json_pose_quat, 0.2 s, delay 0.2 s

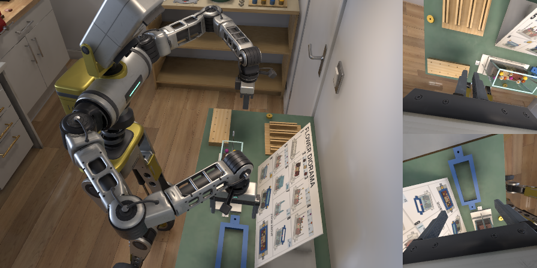R 490 -205 196, -1 -1 -100, -99 -14 1, 109. L 430 241 233, 0 0 -100, 15 -99 0, 13. Base. Camera 581 -751 1065, -23 67 -71, 96 30 -2
{"right": {"position": [0.490, -0.205, 0.196], "rotation": [0.005, 0.754, -0.656, -0.001], "gripper": 0.109}, "left": {"position": [0.430, 0.241, 0.233], "rotation": [0.001, 0.997, 0.074, -0.001], "gripper": 0.013}, "base": [0.000, 0.000, 0.000]}

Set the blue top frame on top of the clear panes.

{"right": {"position": [0.495, -0.202, 0.097], "rotation": [0.001, 0.756, -0.655, 0.000]}, "left": {"position": [0.439, 0.299, 0.232]}}
